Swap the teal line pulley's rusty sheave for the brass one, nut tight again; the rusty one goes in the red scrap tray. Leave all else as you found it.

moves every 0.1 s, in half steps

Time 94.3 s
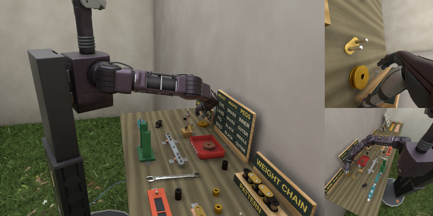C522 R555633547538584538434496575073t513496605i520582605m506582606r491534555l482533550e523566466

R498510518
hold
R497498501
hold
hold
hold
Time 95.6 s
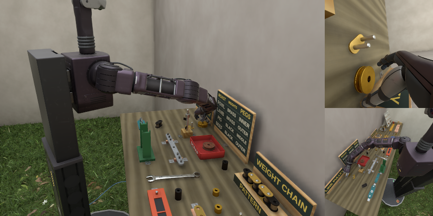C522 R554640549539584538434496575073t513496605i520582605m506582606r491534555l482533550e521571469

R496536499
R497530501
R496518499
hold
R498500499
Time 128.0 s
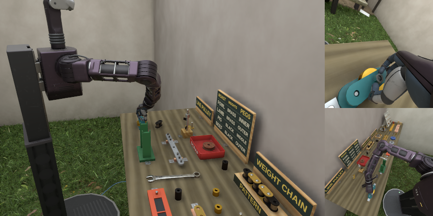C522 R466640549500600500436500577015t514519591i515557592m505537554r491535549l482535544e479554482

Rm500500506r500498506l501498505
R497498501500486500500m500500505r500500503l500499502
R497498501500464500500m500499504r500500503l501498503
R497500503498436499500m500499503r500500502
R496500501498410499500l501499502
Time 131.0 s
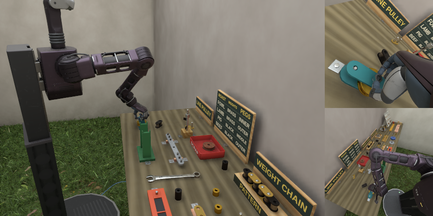C522 R466639548500600500600500500008t514524591i515553592m505536562r492534555l482533550e473545515

R498500499500600500500t501506496i502492495m500500497r500500497l500500498e487520534
R496500501500612500500t501510495i502490494l501500498e479512546
R496498501501618498500t501509496m500500497l501500498e477504547
R495498503499618497500t501510496i502489495m500500497r500500498l501501498e480500538
R495498503500618500500r500500498e485504527
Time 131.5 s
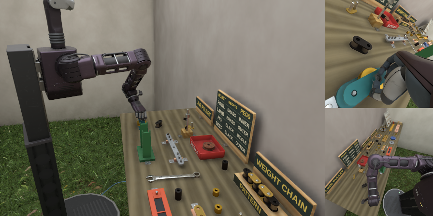C522 R465640548500600499559499419007t515525590i516552591m505536558r492534552l483533547e469548524

R497498503500616500500m500500497r500500498l500500498e491506516
R497500503501618498500r500500498l500500498e499514502
R499500504501618498500
R499500502500618500500m500500498r500500498l500500498e516520476
R499500502500616500500
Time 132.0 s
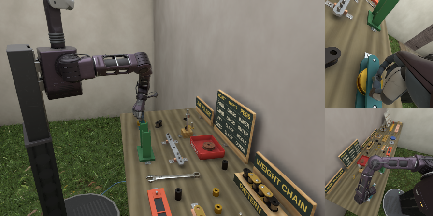C522 R465640549500600500465499406007t515525590i516551592m506536555r492534549l482534544e469552524

R499500502501616498500
R500500500501618498500m500501498r500501499l500501499
R500500500501618498500
R500500500500618500500
R500500500500618500500e528514400
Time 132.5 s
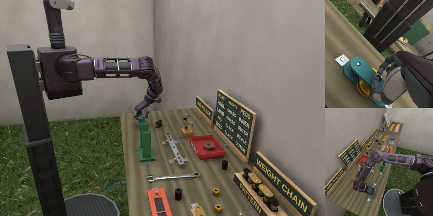C522 R465640549500600499402500478007t515525590i516551592m506537553r492535548l482534543e475555510

R501500498500616500500r500501499l500501499
R499500497501616498500e518508392
R499500497501618498500
R499500497501618498500e504490407
R499500497503594499500t501505498i500494497
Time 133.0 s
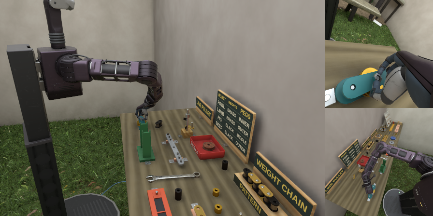C522 R466640549500600499427501568007t514525590i516551592m506537553r492536547l482535542e479555486

Rt501500500i500499500e499496462
R496500499501508498500t500498500i500502500
R496500499500484500500t499495501i500504500
R496498501500464500500t499495500i500505500
R496500501500442500500i500505500m500500501r500500501l500499501
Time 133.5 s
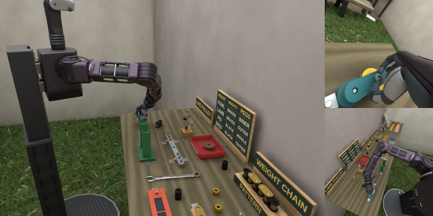C522 R466640549500600500425500566014t514520591i516556592m506537553r492536547l482535542e479556483

R496500501500418500500t500500499i499503500m500499505r500499504
R496500501500400500500m500498506r500499503l501498504
R496500501500390500500i498501499m500499506r500499506l500499503
R496498501500388500500m500500505l501499505
R496498501500386500500r500499504e482496591
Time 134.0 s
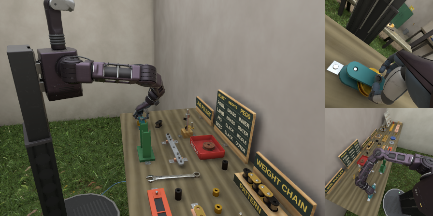C522 R465640549499600500401499488014t514521590i514558591m506536560r492534553l482533547e477561498

R496500499499386497500m500501503l501499503e477476600
R496500499499386497500e472466600
R498500499499386497500r500500501l500500501e468462593
R499498497500386500500l500500501e469458576
R499498497500388500500
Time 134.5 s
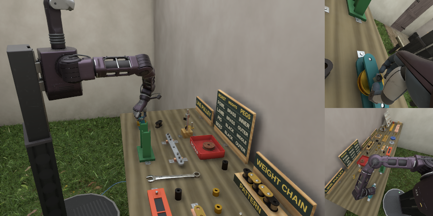C522 R465640549500600500453500412014t514521590i514559591m505537563r492534555l482533550e471554520

R497498497500388500500
R498498499498386499500
R500498500498388499500
R498500499500388500500e482462524
R498498499500388500500e491466510
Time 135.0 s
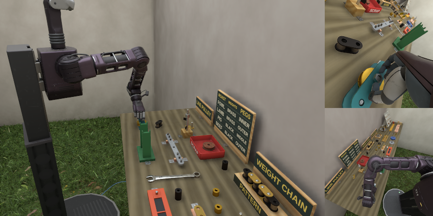C522 R465640548500600500544500410014t514521590i514559591m505537563r492534555l482532550e466547528

R498498499500386500500
R498498499500386500500e503478490
R500500500500388500500e518488470
R500500500502388501500e532508445
R502500501502388501500e544514420
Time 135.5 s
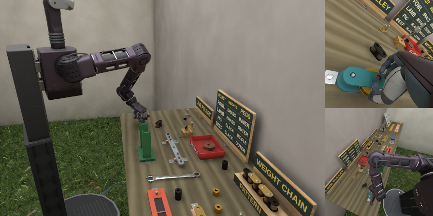C522 R466640548499600499599500484014t514521590i514559591m505537563r492534555l482532550e468543523

R499498502503396499500t501504500i501496500e536508426
R499498502503416499500e528508433
R499498504501444498500i501496500e517506453
R499500502500472500500t500502500i500496500
Rt500502500i500496500
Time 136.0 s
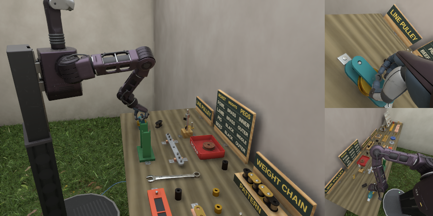C522 R466640548500600499593500536008t515525590i515554591m506537563r492534555l482532550e474544510

Rt500498500i500499500
Rt500501499i500497498m500500499r500500499l500500499
R497500501500504500500t500506497i501493496m500500497r500500497l500500498
R497500501500524500500t501509496i502491495
R497498501500548500500m500500497l501500498
R496498499500578500500t501509497i502490496m500500497r500500498l501501498e487514540
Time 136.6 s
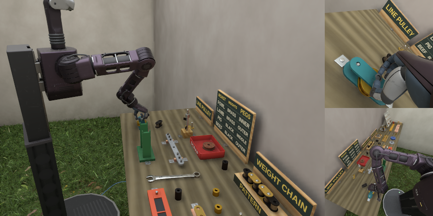C522 R466640548500600500598501522006t515526589i515552591m506537560r492534553l482533548e474546511

R496498501501600498500r500500498e481514553
R496500501501612498500t501510496m500500497r500500498l500500498e474502563
R496500501500614500500i501489495r499500498l500500498e467494565
R496500501500614500500e474494548
R497500501498614499500m500500498r500500498l500500498e481504534
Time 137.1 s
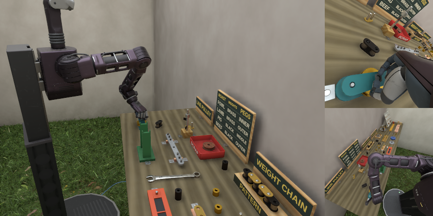C522 R466640548500600500579500438006t515526590i515551592m506537556r492534550l482533545e468546524

R497500501500614500500
R497500501500614500500e498520506
R497502501500614500500t501511495m500501498r500501499l500501499
R497502501500612500500
R497502501500614500500e514520477
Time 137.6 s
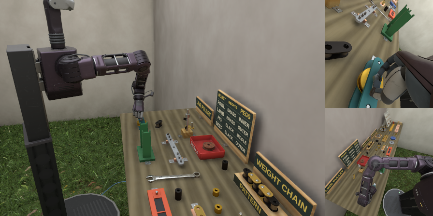C522 R465640548500600500495500400006t515526590i515551592m506538553r492534548l482534543e468551525

R497502501501614498500
R497502501501614498500r499501499l500501500
R497502501500614500500
R499502502500612500500
R499502502500612500500
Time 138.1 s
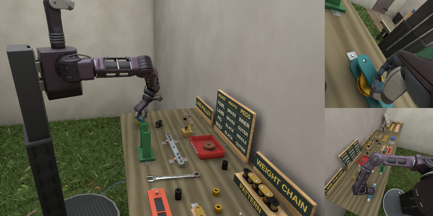C522 R465640549500600500416500446006t515526590i515551592m506538553r491535547l482535543e473555514

R499502502501614498500e527512408
R500502500501614498500e525522388
R500502500500614500500
R500502500502614501500
R500502500501614498500
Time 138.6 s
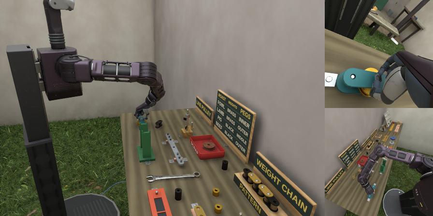C522 R466640549500600500407500538006t515526590i515551592m506538553r491535547l482535543e479557491

R500502500501608498500t501508497i502492496e502478429
R498500499502570501500t500503499i500497499
R498500499502526501500t500499500i500501500
R498502499500492500500t499496500i499503500
R497500501501476498500t499495500i499505500
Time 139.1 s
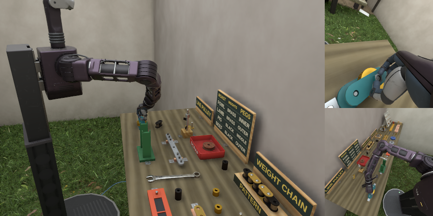C522 R466640549500600500435500576008t514524590i515553592m506538553r491535547l482535543e479554482

R496500501501454498500t499494500i499507499m500499504r500500501l500500501
R496498501500430500500t500498500m500498506r500499505l500498505
R496500501500408500500i500502500m500498506r500500504l500499504
R497500501500394500500m500500505r500499503l500499502
R496500501500388500500m500500504r500498503l501499502
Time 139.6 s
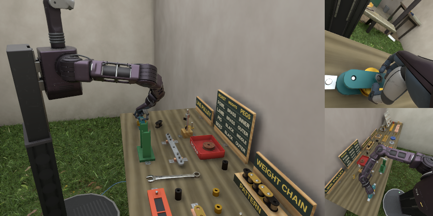C522 R466640549500600501403500526014t514520590i514558592m506536559r491535552l481534547e478560492

R496498501498386499500r500499503l501499503
R496498499499386497500l501499502e482492591
R496498499499388497500l500500501e478480589
R498498499501386498500r500500501l500500501e473466592
R498498499500386500500e468460586
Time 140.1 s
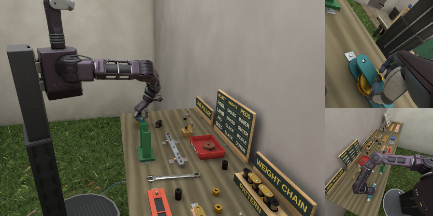C522 R465640549500600501423500437014t514520590i514558592m506536562r491534555l482532549e474558513

R499500497498386499500e467458576
R497500497498386499500
R499500497501386498500
R498498499500386500500
R498498499500388500500
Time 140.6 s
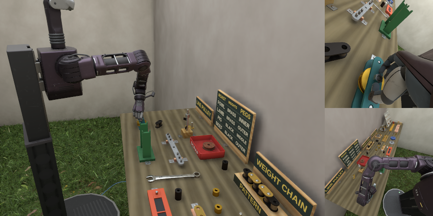C522 R466640548500600500507500400014t514520590i514558592m506536562r491534555l482532550e467550526

R498498499500386500500e483460522
R498498499501386498500
R500498500501388498500e492468506
R500500500500390500500e514490477
R500500500500388500500e533504448
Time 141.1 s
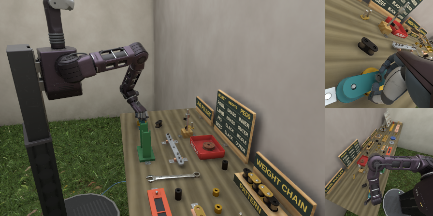C522 R466640548500600500585500448014t514520590i514558592m506536562r491534555l482532550e466542528

R500500500500386500500e545518424
R499500502503390499500t501505500i501495500e544520415
R499498502503406499500
R499498502501430498500i500495500e522502444
R499498504501468498500i500495500
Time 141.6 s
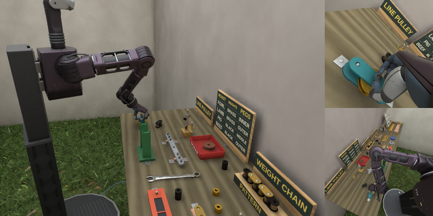C522 R466640548500600500596500528008t515525590i515554592m506536562r491534555l482532550e474544512

R499500502500502500500
R499500502502538501500t499497500i500499499
R497500501500566500500t500502499i501496498m500500499r500500499l501500499e490518530
R496500501500594500500t500507497i501493496m500500498r500500498l501500498e482512551
R496500501500612500500t501510496i502490495m500500497e479510554
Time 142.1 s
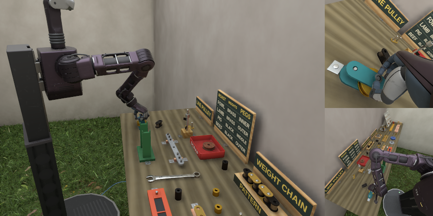C522 R466640548500600500600500495007t514525590i515551591m506536561r491534554l482532549e473547515

R496500501500620500500m500500497r500500497l501500498e474508555
R496500501498620499500t501510496i502489494m500500497l501500498e477504545
R496498501498622499500m500500497r500500498e479504539
R496498501500622500500r500500498l500500498e485506527
R497500501501620498500m500500497r500500498l500500498e494514513
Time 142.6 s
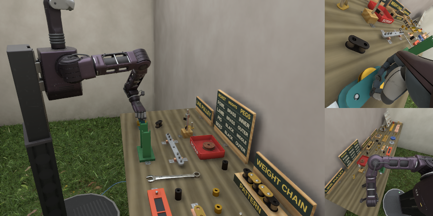C522 R465640548500600500549500413006t515526590i515551591m506536557r492533551l483532546e468549525

R497500503501620498500e500514500
R497500503500622500500i502488494m500500498r500501498l500501498
R497500503500622500500e515520473
R497500503502622501500m500501499r500501498
R499500502501622498500
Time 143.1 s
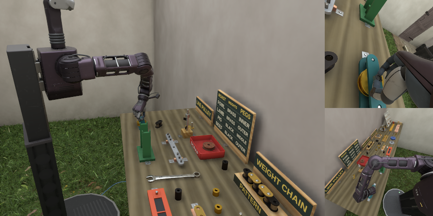C522 R465640549500600500451500413006t515526590i515551592m506536554r492534549l482533544e470553522

R499500502500620500500
R499500502500620500500
R499500502500620500500
R499500502501620498500e527516395
R500500500501620498500
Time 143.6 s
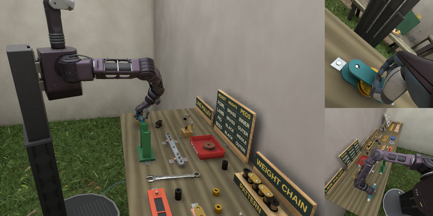C522 R465640549500600499400500495006t515525590i515551592m506537554r492534548l482533544e477556503

R500500500503622499500
R500500500500620500500e507490406
R500500500500612500500t501507497i502491495m500501499r500501499l500501499
R500500500502572501500t500503499i501497499m500500499r500501500l500501500e499492449
R498500499t500499500i500501500m500499500r500499500l500500501
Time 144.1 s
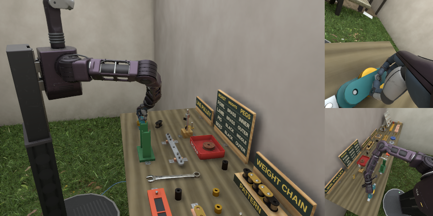C522 R466640549500600500435500576006t515525590i515551592m506538553r492535548l482534543e479554483

R498500499501502498500t499496500i499503500m500499501r500499500l500499501
Rt499494501i499505500
Rt499494500i499507499m500500504r500500503l500500501
R496500501500498500500t500498500m500500505r500499503l500500503
Ri500503500m500500505r500500506
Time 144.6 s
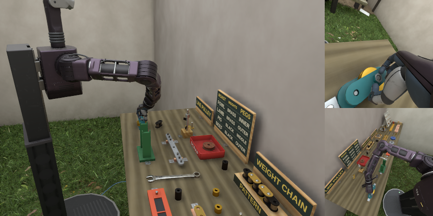C522 R466640549500600500436500577016t514519591i514558591m506536556r492534550l482534545e479554482

Rm500500505
R497498501500488500500t500501500l500500501
R497498501500466500500i500499500m500500503r500500502l501499502
R497500501500436500500l501499502
R496500501500408500500l500500501
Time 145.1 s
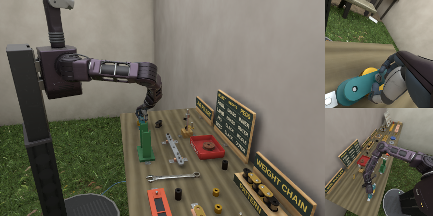C522 R466640549500600500422500562015t514520590i514558592m506536562r492534555l482533548e479557484

R496500501500390500500l500500501
R496498501500384500500l500500501
R496500501498384499500
R496498501499384497500e481494593
R496500499499384497500e477480593
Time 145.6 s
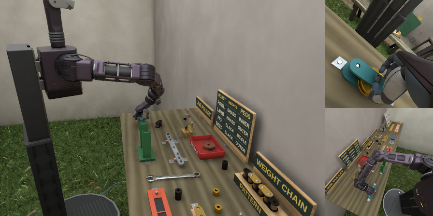C522 R465640549500600500404500473014t514521590i514558592m506536562r492534555l482533550e476561504

R497498497499384497500e473464592
R498498499498384499500e467458590
R498498499500384500500
R499498497500384500500e474466557
R499498497500386500500
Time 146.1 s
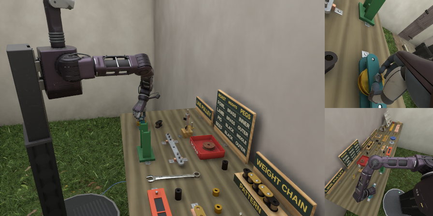C522 R465640549500600500468500405014t514521590i514558592m506536562r492534555l482533550e469553523

R498498499501384498500
R498500499501386498500
R498500499501384498500e482460524
R498500499498386499500
R498498499498386499500e495470503
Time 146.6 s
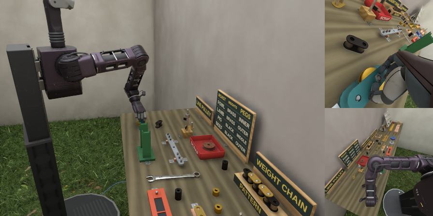C522 R466640548500600500561500420014t514521590i514558592m506536562r492534555l482533550e465544529

R500498500500386500500e514488475
R500498500500386500500e533502448
R500500500500386500500e546520422
R499500502502396501500t501505500i501495500e544522415
R499500502503414499500
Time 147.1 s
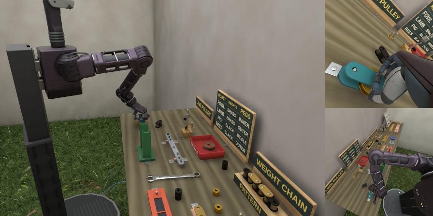C522 R466640548499600499600501502013t514521590i514557592m506536562r492534555l482533550e472545517

R499500502503448499500i500495500
R499498502501484498500t500502500i500495500
R499498502500522500500
R497500501500552500500t499498499i500498499
R497500501500580500500t500503498i501495497m500500498r500500499l500501499
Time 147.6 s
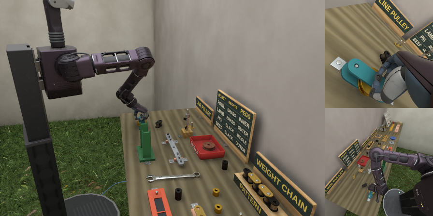C522 R466640548500600500600500509007t514524591i515552592m506536562r492534555l482533550e473546514

R496500501500600500500t501508496i502491495m500500497r500500497l501500498e487522536
R496500501500614500500t502510496i502491495
R496498501501618498500t502511496i502489495m500500497l501500498
R495500503500620500500m500500497r500500498l500500498
R497500503500618500500t501511495r500500498
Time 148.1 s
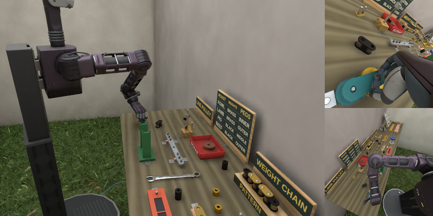C522 R465640548500600500568500427006t515525590i515551592m506537558r492533552l483533547e469550523

R497500503500620500500i502489494m500500497r500500498l500500498
R497500503500620500500r500500498e494506511
R499500504500618500500e502508501
R499500502501618498500m500500498r500501498l500501498
R499500502501618498500
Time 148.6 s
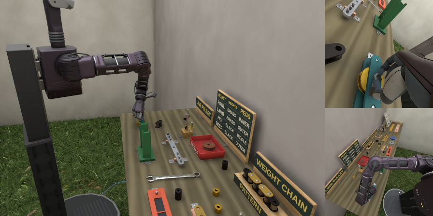C522 R465640549500600500476500403006t516525590i515551592m506537555r492533549l482533545e469552524

R501500503500618500500
R502500501500618500500m500501499r499501499l500501499
R500500500500620500500e528506433
R501500498501620498500
R501500498501618498500e528510404
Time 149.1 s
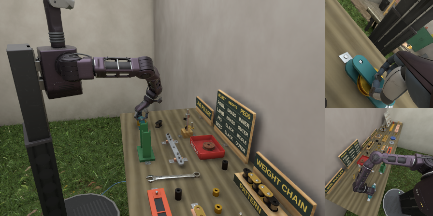C522 R465640549500600500405500468007t515525590i515551592m506538553r491535548l482535543e475555510

R501500498501618498500r500501499e525516388
R501500498500620500500
R501500498500618500500
R499500496500618500500e504486407
R499500497501594498500t500505498i501494497
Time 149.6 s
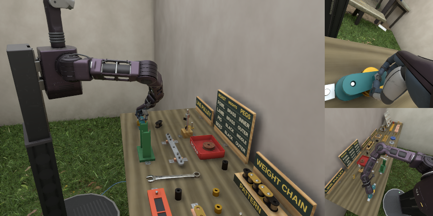C522 R466640549500600499421500562007t515525590i515551592m506538553r491536547l482535543e479555487

Rt500499500i500499500e499494462
R496500499501508498500t500498500i500502500
R496500499500484500500t500495501i500504500
R496498499500466500500t499494500i499508499m500499502r500500501l500500501
R496500499500442500500t499496500i499506499m500500505r500497503l501498502
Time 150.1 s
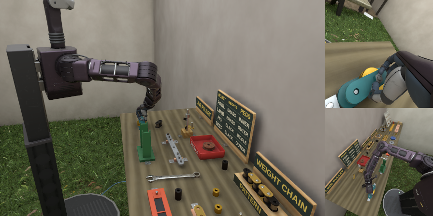C522 R466640549500600500429500570013t515521591i515555592m506537553r491536547l482535543e479556483

R497500501501418498500t499499500m500500505r500499505l500498504
R497500503500400500500t500501500m500500505r500499503l500499503
R495498503500390500500m499500505r500500502l500500502
R496498501500388500500i500499500r500500502l501500501
R496498499500386500500l501500501e482500589
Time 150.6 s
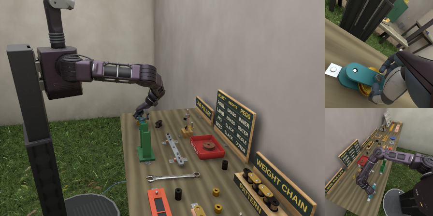C522 R465640549500600500400500498015t514520590i514559591m505537561r492534552l482533547e477561499

R497500497500386500500m500500501l500500501e478488594
R496500499499386497500r500500502l500500501e474474595
R496500499499386497500l500500501e470460589
R498498499499386497500r500500502l500500501e468458580
R499498497500386500500l500500501
